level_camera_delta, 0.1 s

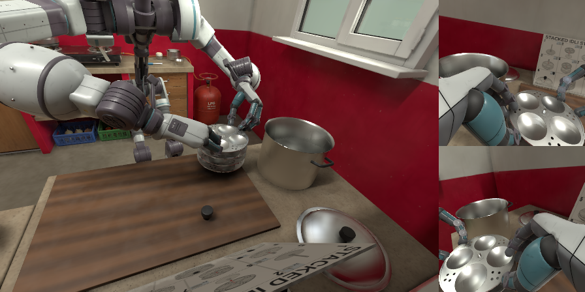R -10 347 488, 36 77 53, 88 -9 -47, 30, tips 22 33 154, 34 83 155, 9 84 155. L 95 347 632, -39 75 -54, -74 10 67, 31, tips 18 -31 153, 33 -83 154, 8 -81 153. Base. Camera 480, 5 58 81, 100 -8 0

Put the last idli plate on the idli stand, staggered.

R490497494501499499509t505496500i500504500m501507501 L504494505500501499503t504501500i500498500m501495501 B500500500
